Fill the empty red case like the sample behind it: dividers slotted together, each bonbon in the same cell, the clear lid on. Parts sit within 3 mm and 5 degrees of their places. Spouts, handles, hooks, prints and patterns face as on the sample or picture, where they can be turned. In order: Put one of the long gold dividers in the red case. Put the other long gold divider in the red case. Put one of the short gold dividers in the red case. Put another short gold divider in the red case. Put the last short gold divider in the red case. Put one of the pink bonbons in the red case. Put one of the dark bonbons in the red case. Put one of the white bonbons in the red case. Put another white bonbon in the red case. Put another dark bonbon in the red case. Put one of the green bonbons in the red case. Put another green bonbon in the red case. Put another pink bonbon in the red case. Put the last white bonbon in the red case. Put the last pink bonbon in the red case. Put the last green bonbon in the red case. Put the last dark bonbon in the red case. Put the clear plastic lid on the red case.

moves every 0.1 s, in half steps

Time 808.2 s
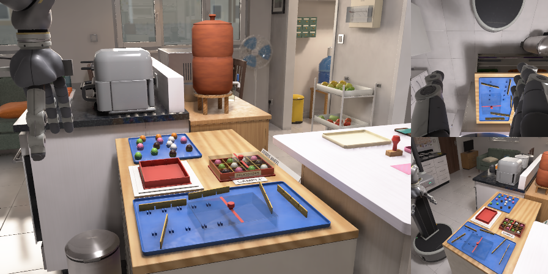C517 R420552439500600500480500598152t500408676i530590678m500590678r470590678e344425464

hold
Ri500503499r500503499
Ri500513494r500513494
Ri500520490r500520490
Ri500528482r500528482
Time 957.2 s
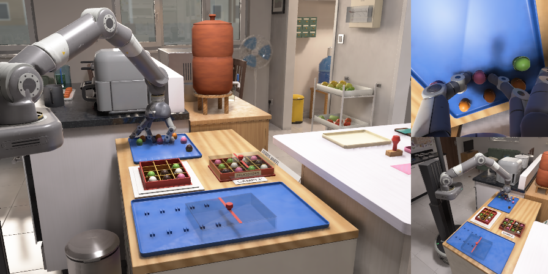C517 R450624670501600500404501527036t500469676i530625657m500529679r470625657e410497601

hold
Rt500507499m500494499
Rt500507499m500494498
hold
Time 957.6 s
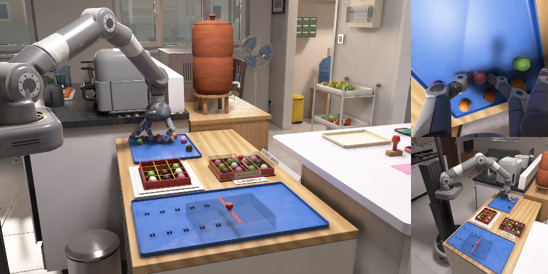C517 R450624670501600500404501527028t500474676i530625657m500525678r470625657e410497601

hold
Rt500504499
hold
hold
R499474488
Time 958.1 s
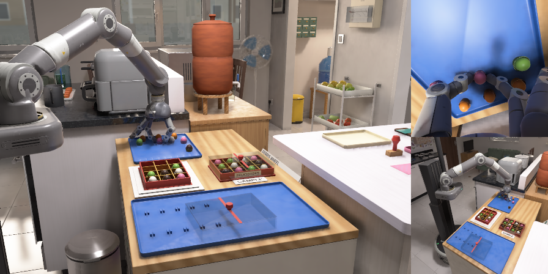C517 R450624670501600500404501527027t500475676i530625657m500525678r470625657e410497601

R499450475500502500500
R500444446500504500500
R501456420500506500500
R502470404498508499500
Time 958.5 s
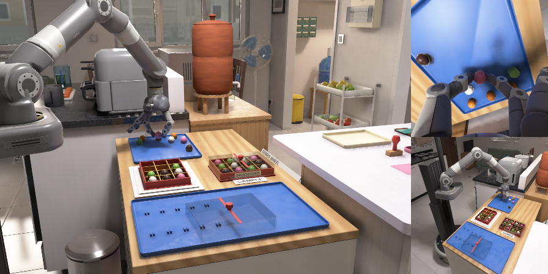C517 R450613656501600500405501530027t500475676i530625657m500525678r470625657e408483593

R502480400498508499500e487440455
R502486400498508499500
R501490402498508499500
R503494398496508498500
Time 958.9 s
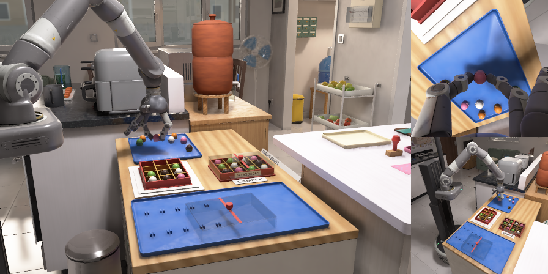C517 R451610634503600500407503536027t500475676i530625657m500525678r470625657e406471582

R501496397496508498500
R500498399498508499500
R500500399498508499500
R502500400498508499500
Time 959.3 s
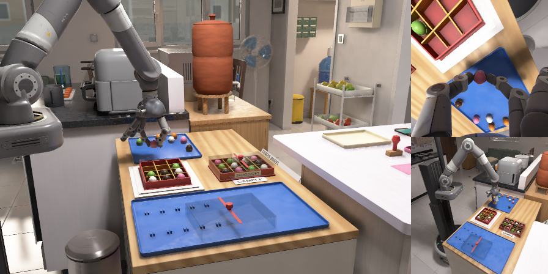C517 R451610612504600499409504541027t500475676i530625657m500525678r470625657e406463572

R502500400496508498500
R501500397496508498500
R500502399498508499500e496478464
R502502400499508497500
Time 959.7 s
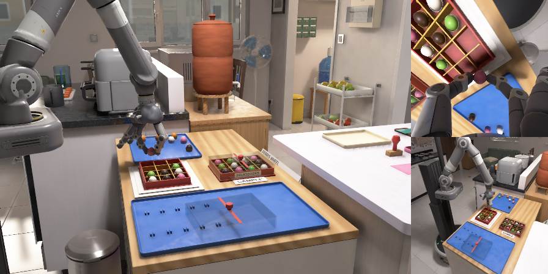C517 R451610589505600498412506547027t500475676i530625657m500525678r470625657e405457562

R504502401499508497500
R501506411498506499500
R500508426497504501500
R500504457
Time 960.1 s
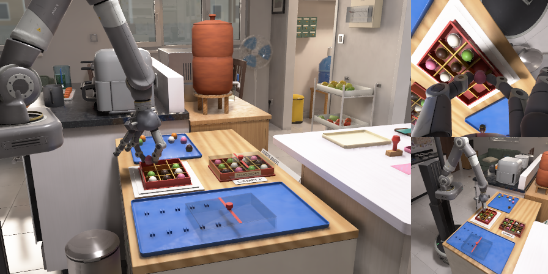C517 R451611573506600497414507550027t500475676i530625657m500525678r470625657e407455554

hold
R500500500
hold
R502504501
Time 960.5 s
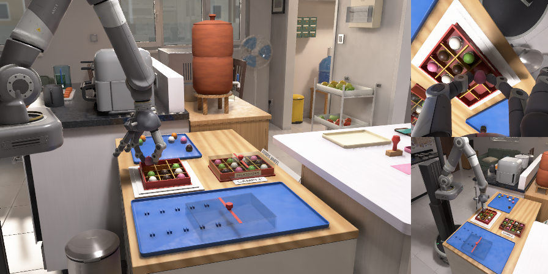C517 R452611571506600496414507550027t500475676i530625657m500525678r470625657e407454554

R503518499
R500532500
R499524502
R500508500501500498500
